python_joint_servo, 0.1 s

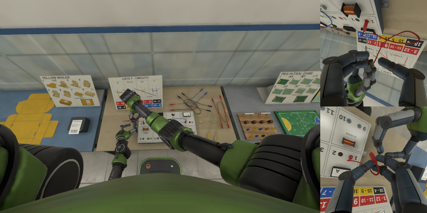R joints -45 32 53 -14 -100 -78, 431 182 168, -35 24 -90, -41 83 38, 0, tips 0 -8 143, 12 13 147, -12 2 143. L joints -4 -35 101 -75 -25 -13, 403 204 146, 83 -34 -44, 28 94 -19, 19, tips 0 18 129, 12 -17 130, -12 -19 131. Torso joints 816. Base. Head 0 62. Camera 96 2 1004, 47 0 -88, 0 -100 0
right.servo_j([-0.792, 0.562, 0.928, -0.243, -1.745, -1.357])
right.gripper.move(0.000)
right.move_thumb(0.000, -0.008, 0.143)
right.move_index(0.012, 0.013, 0.147)
right.move_middle(-0.012, 0.002, 0.143)
left.servo_j([-0.077, -0.605, 1.768, -1.301, -0.439, -0.218])
left.gripper.move(0.019)
left.move_thumb(0.000, 0.018, 0.129)
left.move_index(0.012, -0.017, 0.130)
left.move_middle(-0.012, -0.019, 0.131)
torso.move(0.816)
base.move(0.000, 0.000, 0.000)
head.move(0.000, 1.082)

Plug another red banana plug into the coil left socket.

right.servo_j([-0.766, 0.402, 1.191, -0.270, -1.770, -1.483])
right.move_thumb(0.000, 0.002, 0.139)
right.move_index(0.012, -0.003, 0.140)
right.move_middle(-0.012, -0.001, 0.141)
left.servo_j([0.091, -0.597, 1.740, -1.329, -0.400, -0.106])
left.gripper.move(0.018)
left.move_thumb(0.000, 0.019, 0.129)
left.move_index(0.012, -0.017, 0.131)
left.move_middle(-0.012, -0.018, 0.130)
